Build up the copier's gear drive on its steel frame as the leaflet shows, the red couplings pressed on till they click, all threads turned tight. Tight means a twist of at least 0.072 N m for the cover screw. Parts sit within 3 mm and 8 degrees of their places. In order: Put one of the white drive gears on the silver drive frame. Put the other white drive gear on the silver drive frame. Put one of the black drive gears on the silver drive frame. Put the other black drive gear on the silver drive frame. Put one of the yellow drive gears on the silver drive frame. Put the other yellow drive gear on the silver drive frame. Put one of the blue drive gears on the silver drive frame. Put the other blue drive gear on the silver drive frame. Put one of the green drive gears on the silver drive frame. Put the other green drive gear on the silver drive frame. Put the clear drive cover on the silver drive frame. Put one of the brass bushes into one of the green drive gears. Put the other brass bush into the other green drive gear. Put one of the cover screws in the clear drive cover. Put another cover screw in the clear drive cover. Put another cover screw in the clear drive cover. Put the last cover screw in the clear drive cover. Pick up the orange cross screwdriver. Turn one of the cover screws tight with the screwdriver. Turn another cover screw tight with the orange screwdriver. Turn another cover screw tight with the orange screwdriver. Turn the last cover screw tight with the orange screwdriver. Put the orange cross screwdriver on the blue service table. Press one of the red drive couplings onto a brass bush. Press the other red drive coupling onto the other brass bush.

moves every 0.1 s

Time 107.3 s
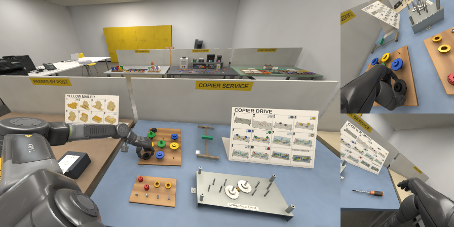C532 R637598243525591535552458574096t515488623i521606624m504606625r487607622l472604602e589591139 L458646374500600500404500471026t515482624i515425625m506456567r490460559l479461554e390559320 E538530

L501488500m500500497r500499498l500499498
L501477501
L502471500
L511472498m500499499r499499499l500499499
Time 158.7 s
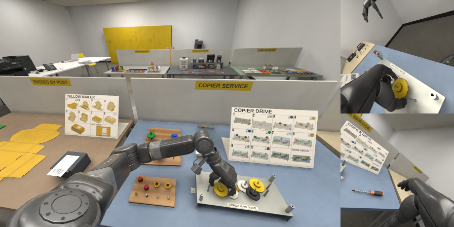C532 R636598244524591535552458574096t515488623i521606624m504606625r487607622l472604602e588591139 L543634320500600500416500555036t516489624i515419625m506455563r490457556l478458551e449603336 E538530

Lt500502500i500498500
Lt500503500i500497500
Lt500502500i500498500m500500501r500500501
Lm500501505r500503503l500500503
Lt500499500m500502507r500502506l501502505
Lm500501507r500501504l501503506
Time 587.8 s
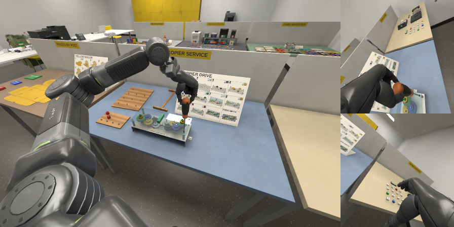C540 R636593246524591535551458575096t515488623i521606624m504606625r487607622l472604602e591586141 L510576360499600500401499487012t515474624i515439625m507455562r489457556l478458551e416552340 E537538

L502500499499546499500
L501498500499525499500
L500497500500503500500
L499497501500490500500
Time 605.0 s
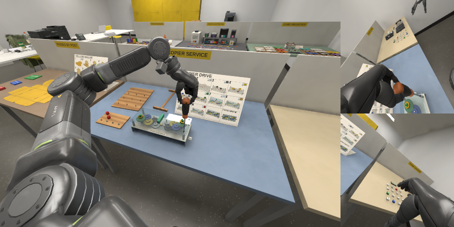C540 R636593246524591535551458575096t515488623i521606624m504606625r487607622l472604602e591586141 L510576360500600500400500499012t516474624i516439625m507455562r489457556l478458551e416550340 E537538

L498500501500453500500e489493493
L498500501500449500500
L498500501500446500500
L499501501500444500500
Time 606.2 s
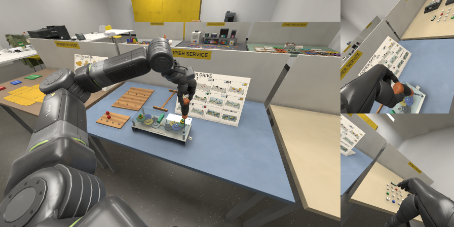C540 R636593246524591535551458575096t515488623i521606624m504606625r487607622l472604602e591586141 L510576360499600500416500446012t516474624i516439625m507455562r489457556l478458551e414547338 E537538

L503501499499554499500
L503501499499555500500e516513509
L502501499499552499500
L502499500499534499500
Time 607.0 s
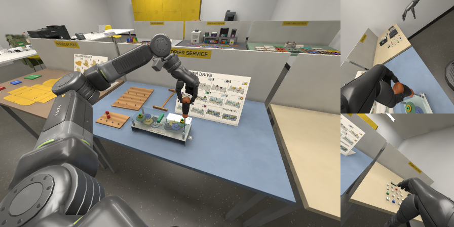C540 R636592246524591535551458575096t515488623i521606624m504606625r487607622l472604602e591586141 L510575359500600500402500518012t516474624i516439625m507455562r489457556l478458551e419550341 E537538

L498499501500466500500
L498500502500457500500
L499500502500452500500
L499500501500448500500
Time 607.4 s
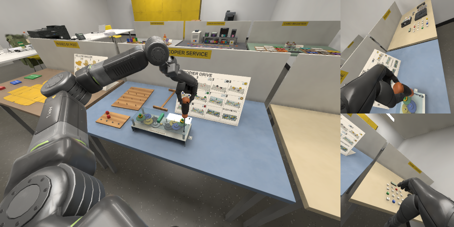C540 R636592246524591535551458575096t515488623i521606624m504606625r487607622l472604602e591586141 L510575360499600500407500463012t516474624i516439625m507455562r489457556l478458551e414549338 E537538

L498501501500446500500e510489504
L498501500500444500500
L498502500499441500500
L499502500500453500500e534487511
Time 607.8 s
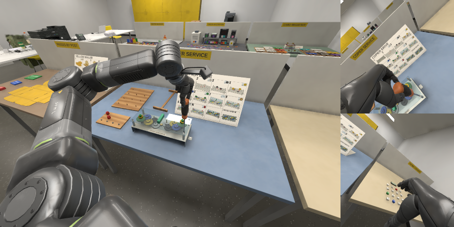C540 R636593247524591535551458575096t515488623i521606624m504606625r487607622l472604602e591586141 L509576360501600500460500408012t516474624i516439625m507455562r489457556l478458551e422546342 E537538

L501502501500496501500
L501501502500537501500
L499501502499555500500
L499501501499556500500
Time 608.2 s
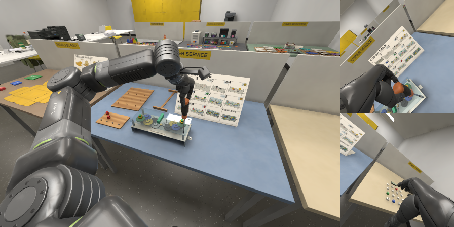C540 R636593247524591535551458575096t515488623i521606624m504606625r487607622l472604602e590586141 L509576360499600500438500422012t516474624i516439625m507455562r489457556l478458551e417547340 E537538

L502501500500555500500e484509494
L503501500500554499500
L503501500499555499500
L502501500499555499500
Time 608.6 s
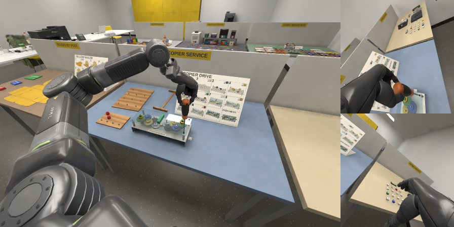C540 R636594247524591535551458575096t515488623i521606624m504606625r487607622l472604602e591587141 L510577360499600500401499486012t516474624i516439625m507455562r489457556l478458551e415551340 E537538

L502500499499548499500
L501498500
L501497500500504499500e502497501
L500497501500491499500e493495497
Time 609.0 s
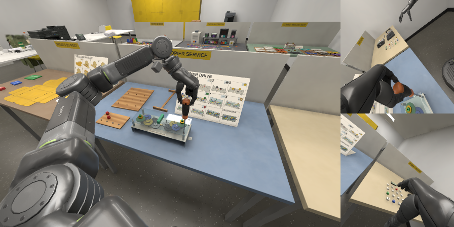C540 R636593246524591535551458575096t515488623i521606624m504606625r487607622l472604602e590586140 L511576359500600500403500526012t516474624i516439625m507455562r489457556l478458551e420552341 E537538

L499498501500482500500
L498498501500472500500
L498499501500462500500
L498500501500454500500
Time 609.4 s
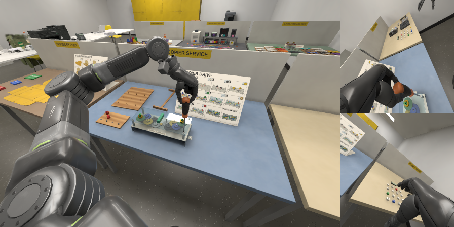C540 R636592246524591535551458575096t515488623i521606624m504606625r487607622l472604602e591586141 L510575360500600500401500489012t516474624i516439625m507455562r489457556l478458551e415550339 E537538

L498500501500450500500
L498501501500446500500
L499501501499445500500e515487506
L499501500499444500500
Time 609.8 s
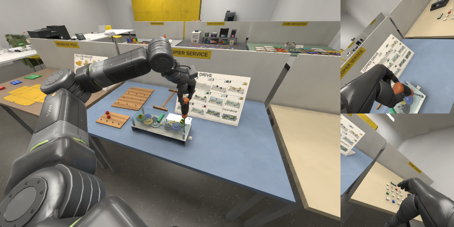C540 R636593246524591535551458575096t515488623i521606624m504606625r487607622l472604602e591586141 L509576360500600500433500425012t516474624i516439625m507455562r489457556l478458551e416547339 E537538

L498502500500441501500
L499502501500469501500
L501502501500515501500
L501502502499547501500e467512489
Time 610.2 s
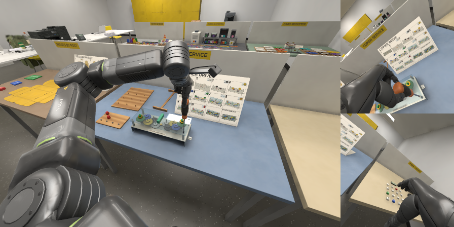C540 R636593246524591535551458575096t515488623i521606624m504606625r487607622l472604602e590586141 L509576360500600500465500406012t516474624i516439625m507455562r489457556l478458551e422545342 E537538

L500501501500557500500
L500501500500556499500
L502501500499555499500
L503501500499554500500
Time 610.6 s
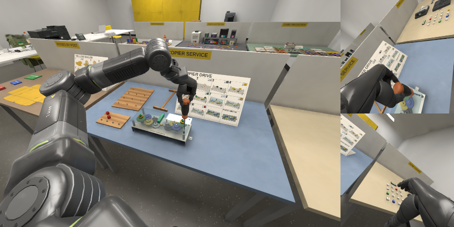C540 R636593246524591535551457575096t515488623i521606624m504606625r487607622l472604602e591586141 L510576360499600500410500457012t516474624i516439625m507455562r489457556l478458551e414549339 E537538

L503501500500555500500e510504506
L503501499500555499500
L502501499499541499500
L501501500499521499500
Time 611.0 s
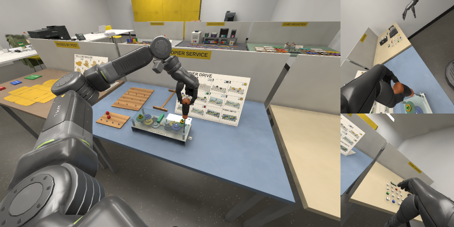C540 R636593246524591535551458575096t515488623i521606624m504606625r487607622l472604602e590586141 L511576359500600501403500525012t516474624i516439625m507455562r489457556l478458551e420551341 E537538

hold
hold
hold
L500499500499498500500
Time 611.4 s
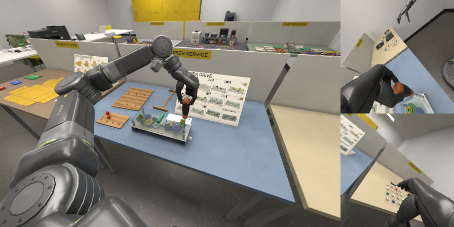C540 R636593246524591535551458575096t515488623i521606624m504606625r487607622l472604602e591586141 L511576359500600501405500530012t516474624i516439625m507455562r489457556l478458551e421551342 E537538

L500497500499495500500
L500497501500490500500
L499498501500484500500
L499499501500474500500
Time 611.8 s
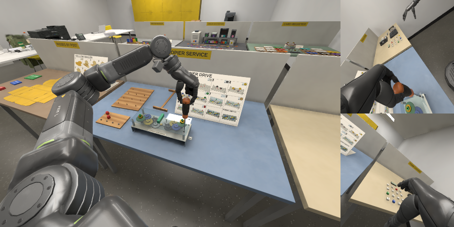C540 R636593246524591535551458575096t515488623i521606624m504606625r487607622l472604602e590586141 L511576359500600500401500517012t516474624i516439625m507455562r489457556l478458551e419551341 E537538

L498499501500465500500
L498499501500457500500e488493493
L498500501500451501500
L499500501500448500500
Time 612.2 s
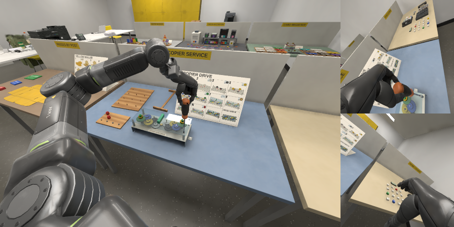C540 R636593247524591535551458575096t515488623i521606624m504606625r487607622l472604602e591586141 L510576360499600500408499461012t516474624i516439625m507455562r489457556l478458551e414549338 E537538

L499501501500446500500
L498501501500444500500e523487509
L498502500500441500500
L499502500500457500500
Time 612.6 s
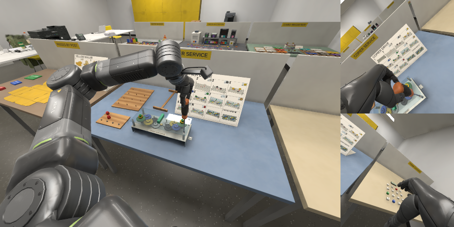C540 R636593246524591535551458575096t515488623i521606624m504606625r487607622l472604602e591586141 L509576360501600500462500408012t516474624i516439625m507455562r489457556l478458551e422544342 E537538

L501502501500500501500e500498500
L501502502499539501500e475509491
L499501501499555501500
L500501501500556500500
